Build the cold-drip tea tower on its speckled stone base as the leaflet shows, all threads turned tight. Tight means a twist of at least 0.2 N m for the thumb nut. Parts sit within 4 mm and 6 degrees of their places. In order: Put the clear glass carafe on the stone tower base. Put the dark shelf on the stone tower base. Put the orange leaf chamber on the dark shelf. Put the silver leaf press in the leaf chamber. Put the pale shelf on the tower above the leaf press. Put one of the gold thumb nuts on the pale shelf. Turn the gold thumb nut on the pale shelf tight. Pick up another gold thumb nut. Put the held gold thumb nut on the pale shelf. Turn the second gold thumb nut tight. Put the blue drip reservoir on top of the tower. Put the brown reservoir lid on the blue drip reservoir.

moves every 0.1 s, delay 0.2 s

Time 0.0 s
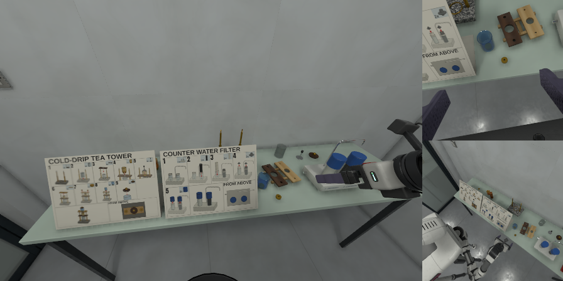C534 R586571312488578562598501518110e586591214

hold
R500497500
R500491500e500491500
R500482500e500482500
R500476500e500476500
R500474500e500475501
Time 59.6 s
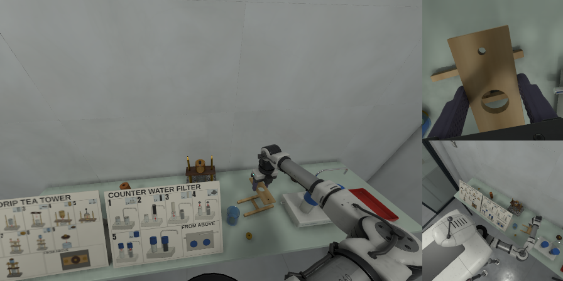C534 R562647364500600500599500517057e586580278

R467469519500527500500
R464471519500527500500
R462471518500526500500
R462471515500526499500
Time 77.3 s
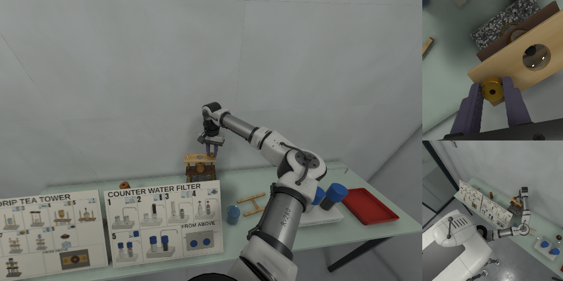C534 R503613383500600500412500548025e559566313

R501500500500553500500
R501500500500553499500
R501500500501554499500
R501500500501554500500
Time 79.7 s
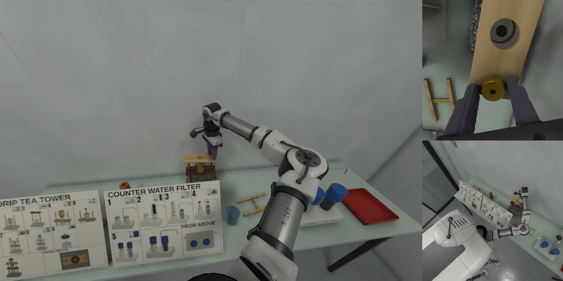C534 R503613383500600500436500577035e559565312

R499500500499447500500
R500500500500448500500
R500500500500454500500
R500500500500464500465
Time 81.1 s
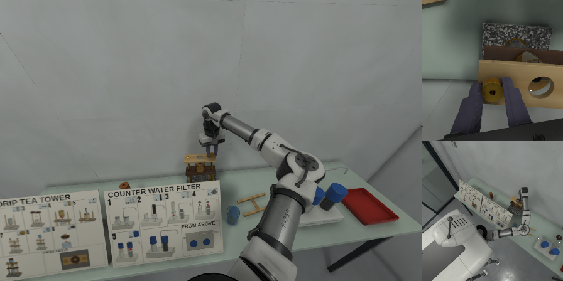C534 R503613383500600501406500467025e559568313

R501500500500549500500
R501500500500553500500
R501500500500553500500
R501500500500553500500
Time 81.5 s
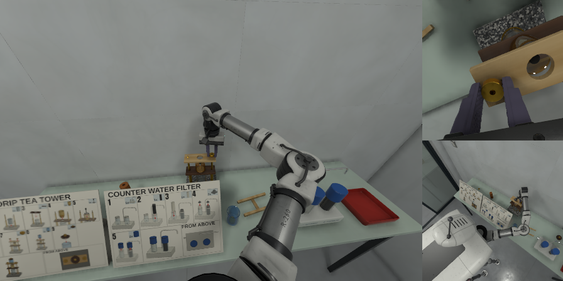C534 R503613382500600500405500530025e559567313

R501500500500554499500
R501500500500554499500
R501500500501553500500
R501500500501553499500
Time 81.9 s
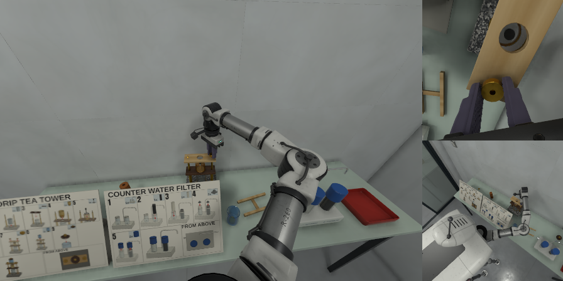C534 R503613383500600500455500589025e559564313

R502500500500554499500
R501500499500554500500
R501500499501552499500
R501500499500545499500
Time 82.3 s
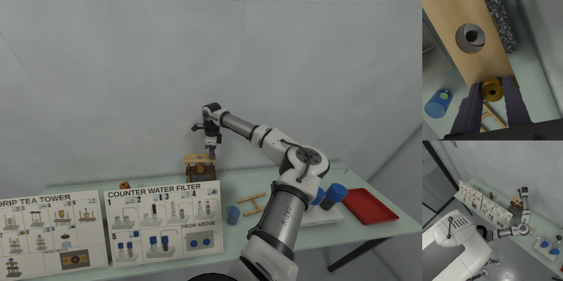C534 R503613383500600500531500595025e558561312

R501500499500536499510
R501500499500521499500
R501500499500508500500
hold
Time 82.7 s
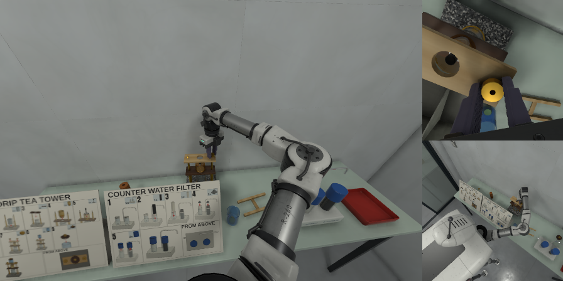C534 R503613383500600500580500560025e558559311

R500500500500497500500
R500500500500485499500
R500500500500471499500
R500500500500459500500
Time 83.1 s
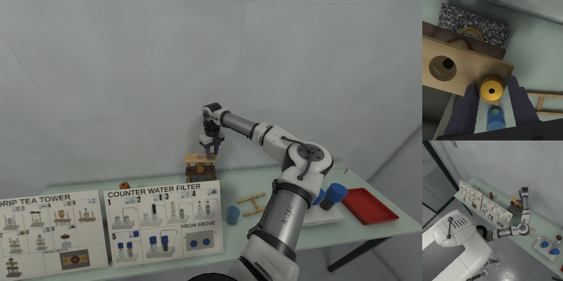C534 R503613382500600500579500561035e558559311

R500500500500451500500
R500500500499448500500
R500500501499447500500
R500500501500446500500
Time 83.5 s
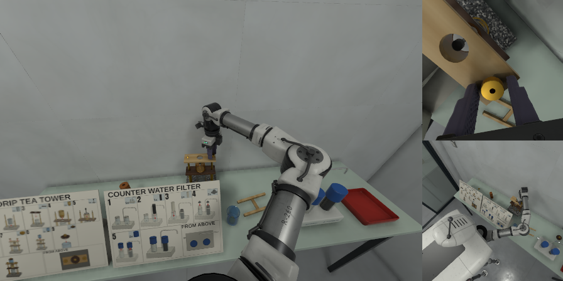C534 R503613382500600500528499596035e558562312

R500500500500446501500
R500500500499447500500
R500500500499447500500
R499500500500447500500
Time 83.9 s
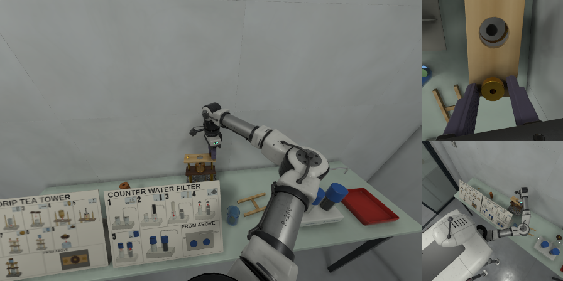C534 R503613383500600500452500587035e559565312

R500500500500447500500
R500500500500447500500
R500500500499448500500
R500500500499454500500
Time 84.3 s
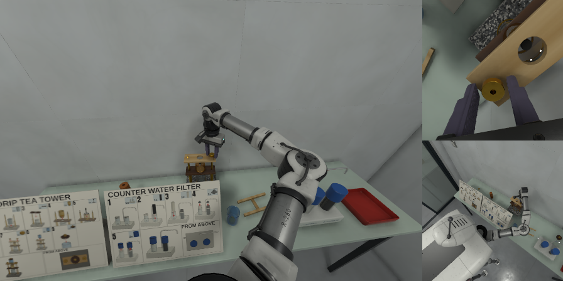C534 R503613383500600500404500528035e559567313

R499500500500463500465
R499501500500479500500
R500501500500493500500
hold
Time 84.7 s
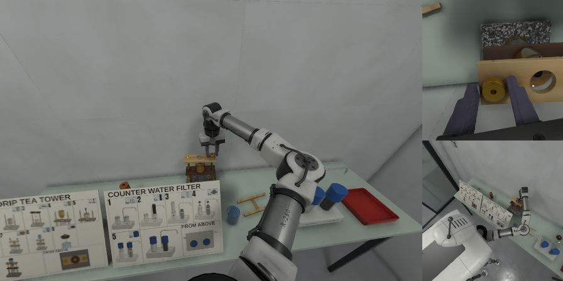C534 R503613383500600500406500467034e559568313

hold
hold
R500500500500514500500
R500500500500530500500
R500500500500542500500
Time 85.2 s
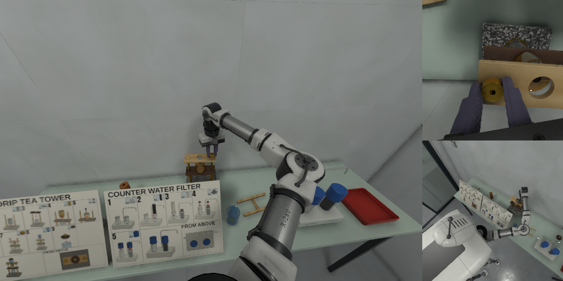C534 R503613383500600500406500467025e559568313

R501500500500549500500e500499500
R501500500500552499500
R501500500501553499500
R501500500501554499500
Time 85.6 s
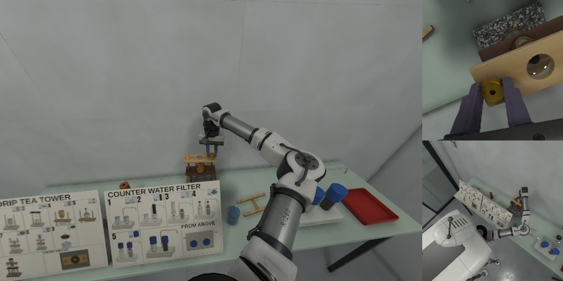C534 R503613383500600500405500530025e559567313

R501500500500554499500
R501500500500553500500
R501500500500553500500
R501500500500554499500
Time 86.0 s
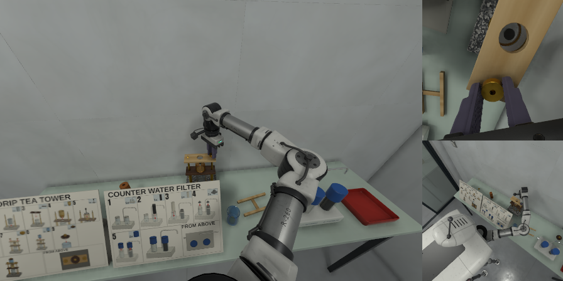C534 R503613383500600500454500589025e559565313

R501500500500554499500
R501500500500553499500
R501500499501552499500
R501500499501546499500
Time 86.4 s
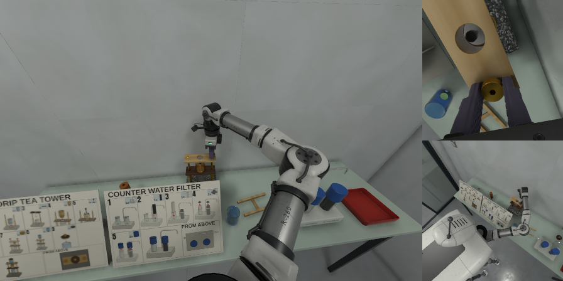C534 R503613383500600500531500595025e558561312

R501500499500537500510
R501500499500521500500
R501500499500507499500
hold
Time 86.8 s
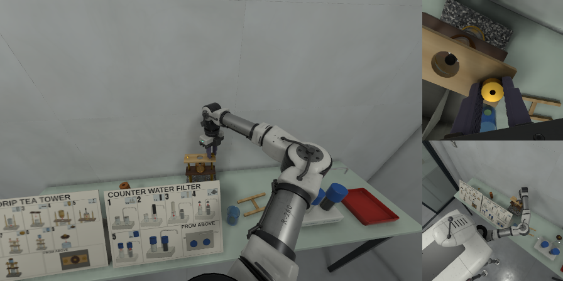C534 R503613383499600500580500560025e558559311

R500500500500497500500
R500500500500486500500
R500500500500472500500
R500500500500459500500
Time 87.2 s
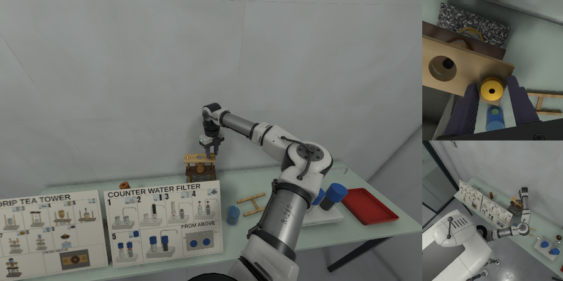C534 R503614382500600500579500561035e558559311

R500500501500451500500
R500500501499447500500
R500500500499446500500
R500500500500447500500
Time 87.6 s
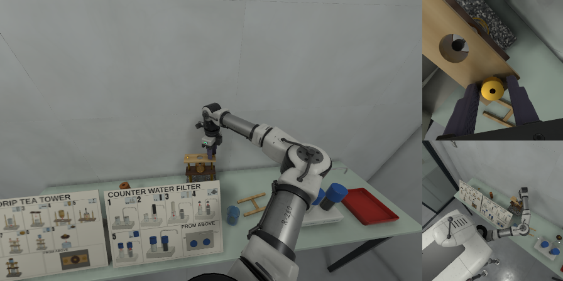C534 R503614383500600500529499596035e558562312

R500500500500447500500
R500500500499447500500
R500500500499446500500
R500500500500446500500
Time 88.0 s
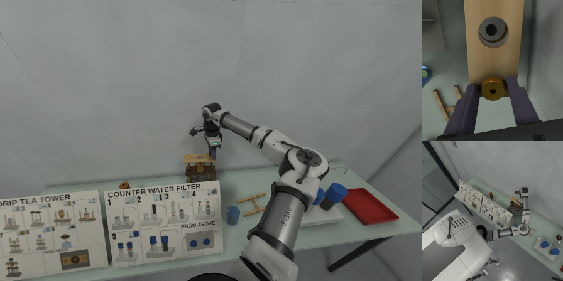C534 R503613383500600500452500588035e559565313

R499500500500447500500
R499500500499447500500
R500500500499448500500
R500500500500454500500
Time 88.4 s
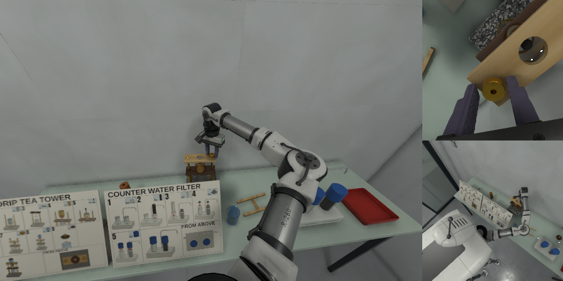C534 R503613383500600500404500527035e559567313

R500500500500464500465
R500500500500479500500
hold
hold
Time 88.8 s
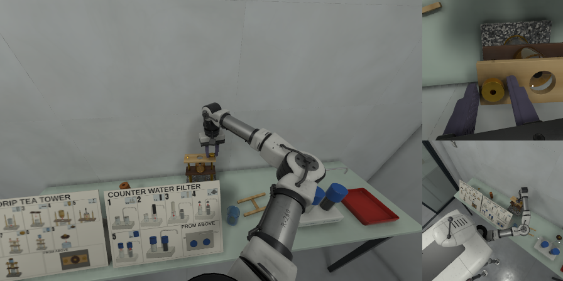C534 R503613383500600500405500467035e559568313

hold
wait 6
R501501501
hold
hold
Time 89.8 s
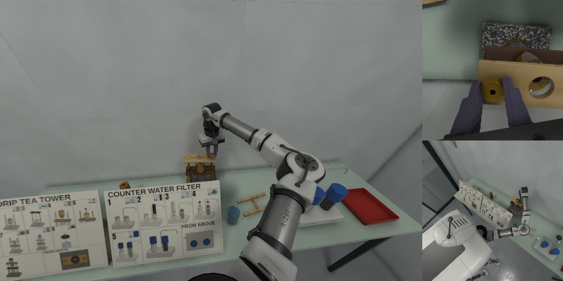C534 R503613383500600500406500465025e559568313

R501501501500514500500
R501501501500530500500e500501500
R501501501500542500500
R501501501500549500500
R501501501500553500500
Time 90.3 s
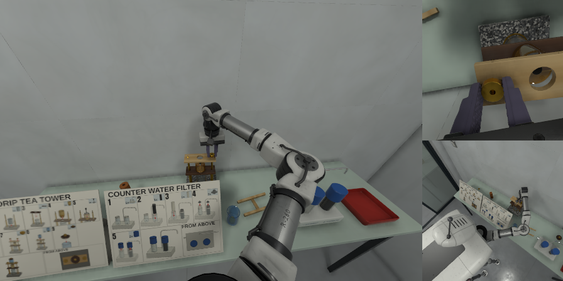C534 R503613383500600500400500501025e559568313

R502501501500554500500
R502501500501555500500
R502501500501555499500
R502501500500554499500
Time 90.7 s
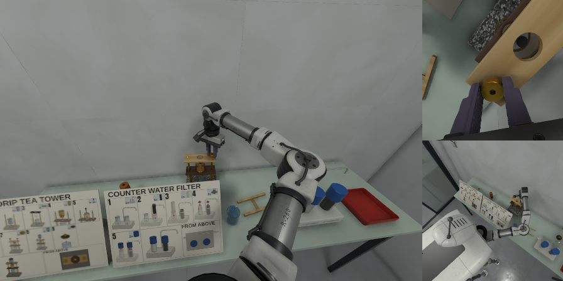C534 R503613383500600500430500571025e559566313

R502501500500554500500
R502501500500554499500
R502501500500554499500
R502501500501554499500
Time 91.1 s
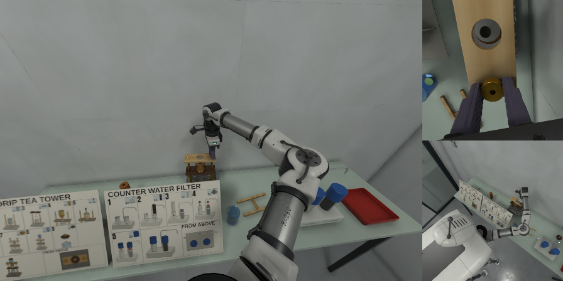C534 R503613383500600500501500600025e559563312

R502501500500553499500
R502501500500547499500
R502501500500537499510
R502501499500522499500
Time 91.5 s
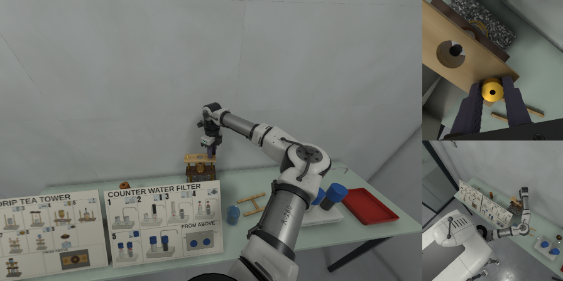C534 R503613383499600500569500573025e558560312

hold
hold
R500499500500498500500
R500500500500486500500
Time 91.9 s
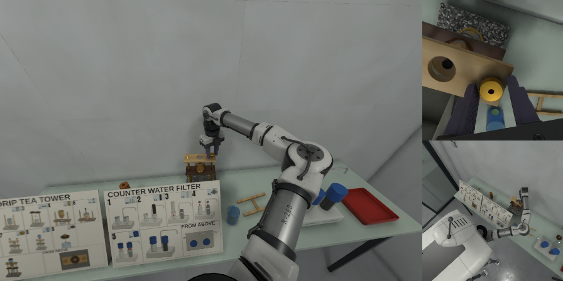C534 R503614382500600500581500558035e558559311

R500500501500472500500
R500500501500459500500
R500500500500451500500
R500500499500447500500
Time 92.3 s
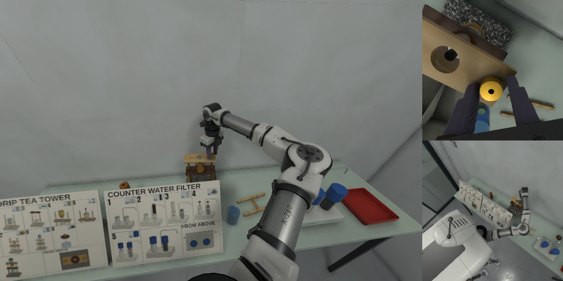C534 R503613383500600500555500584035e558560312

R500500500500446500500
R500500501499447500500
R500501500499447500500
R500500500500447500500
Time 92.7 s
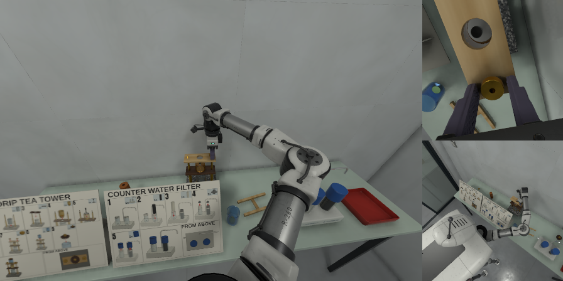C534 R503613383500600500479500598035e559563312

R500500500500447500500
R500500500500447500500
R499500500499446500500
R500500500499446500500
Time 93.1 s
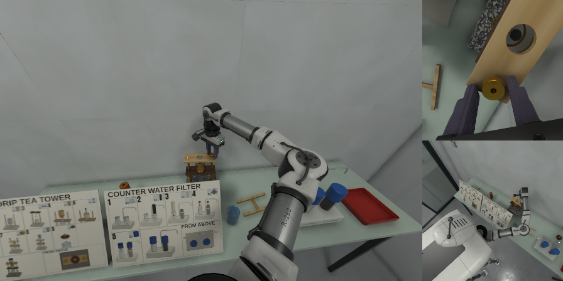C534 R503613383500600501416500555035e559566313

R500500500500448500500
R500500500500455500500
R500500500500464500465
R499500500500479500500
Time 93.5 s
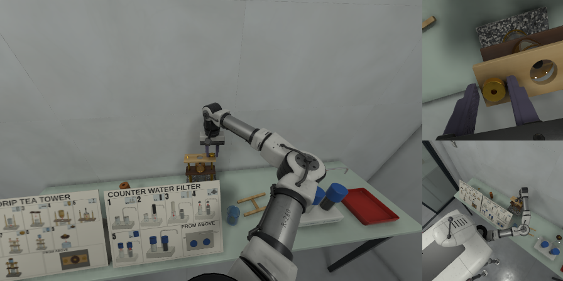C534 R503613383500600500401500483035e559568313

R500500500500492500500
R500500500
hold
hold
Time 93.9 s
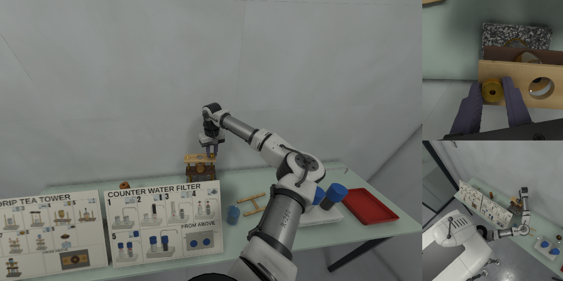C534 R503613383500600500407500464025e559568313

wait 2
R501500501500515500500e500504501
R501500501500530500500
R501500501500543500500
R502500501500550500500
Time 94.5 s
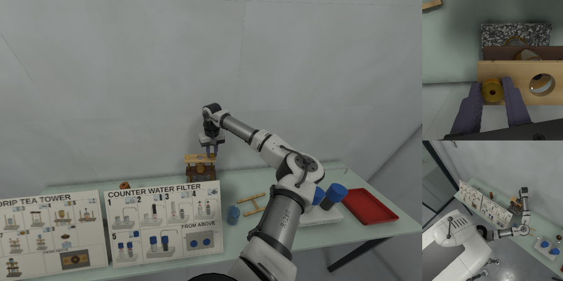C534 R503614383500600500401500484025e559570313

R502500501500554500500
R502500500500555499500
R502500500500555499500
R502500500500554499500
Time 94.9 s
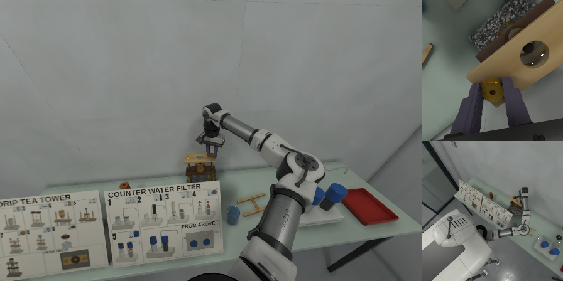C534 R503614383500600500417500556025e559568313

R502500500500554499500
R502500500500555499500
R502500500500555499500
R502500500500554499500
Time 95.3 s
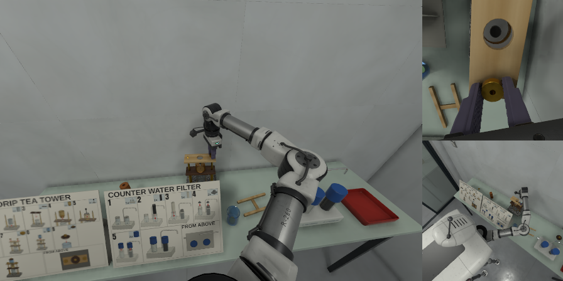C534 R503614383499600500482500598025e559565313

R502500500500554499500
R502500500500553499500
R502500500500547499500
R502500500500538499510
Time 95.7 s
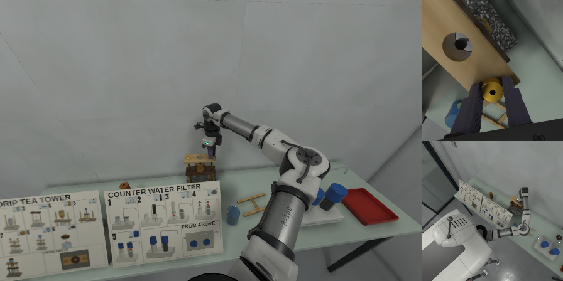C534 R503614383499600500556500583025e559562312

R502500500500523499500
hold
hold
hold
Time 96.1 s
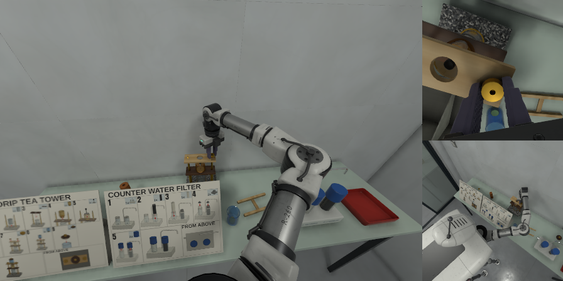C534 R503614383499600500581500558034e559561312

hold
R500500500500498500500
R500500500500486500500
R500501500500472500500
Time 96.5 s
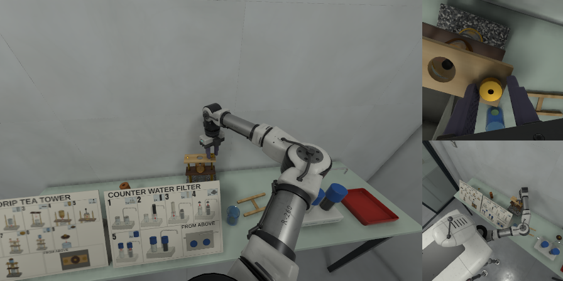C534 R503614383500600500581500559035e558560312

R500501500500459500500
R500500500500451500500
R500499500500447500500
R500500500499447500500
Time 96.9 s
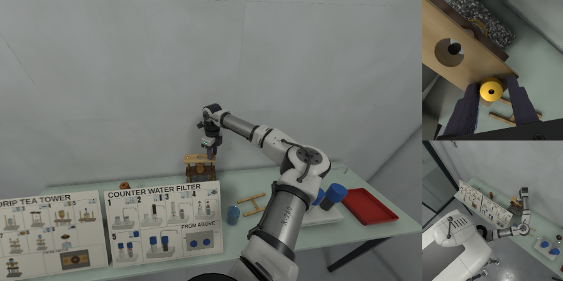C534 R503614383500600500538500593035e559563312

R500500500499447500500
R500500500500447500500
R500500500500446500500
R500500500500446500500
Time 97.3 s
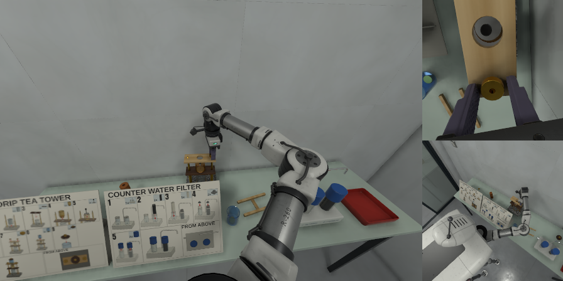C534 R503614383500600500461500592035e559565312

R500500500500447500500
R500500500499447500500
R500500500499447500500
R499500501500448500500
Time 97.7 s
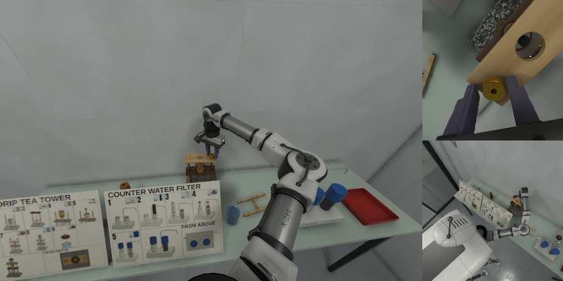C534 R503614383500600500407500537035e559567313

R499500500500454500500
R500500500500463500465
R500500500500479500500
hold
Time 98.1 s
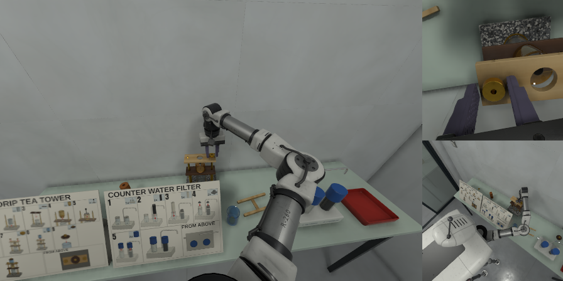C534 R503614383500600500404500471035e559569313

hold
hold
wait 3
R501500500500514500500
R501500500500530500500
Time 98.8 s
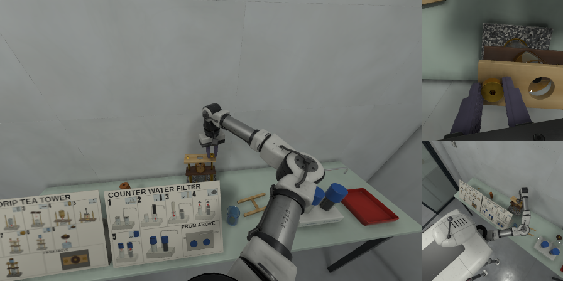C534 R503614383500600500406500465025e559569313

R501500500500543500500e500500500
R502500500500550499500
R502500500500553499500
R502500500500554499500
